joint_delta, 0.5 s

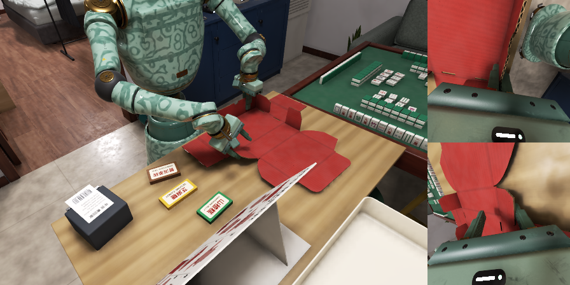R joints 72 30 -76 66 113 -63 41, 617 -120 828, 18 57 -80, 5 -82 -57, 61. L joints 49 20 -54 101 96 -134 16, 449 90 813, 0 -4 -100, -100 4 0, 3. Torso joints 296. Base. Camera 1080 -636 1442, -58 49 -65, 68 73 -5

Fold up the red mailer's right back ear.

R608395391508387413766499 L509492484491502487512497 B500500500
